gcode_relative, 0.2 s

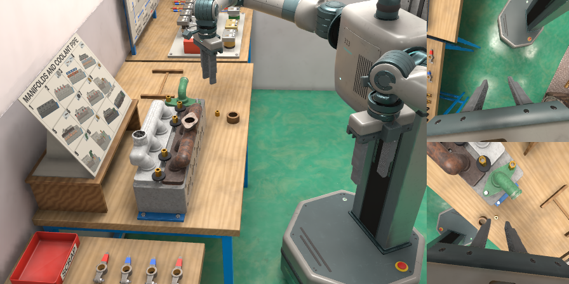R 482 -371 175, 0 -1 -100, 20 -98 1, 40. L 354 403 289, 0 0 -100, -100 2 0, 58. Base. Camera 912 1019 970, -24 -76 -60, -94 33 -4

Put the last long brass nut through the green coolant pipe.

T1 G91 G1 X-10.1 Y-0.7 Z-28.5 A-0.2 B-0.3 C15.0 S40.2
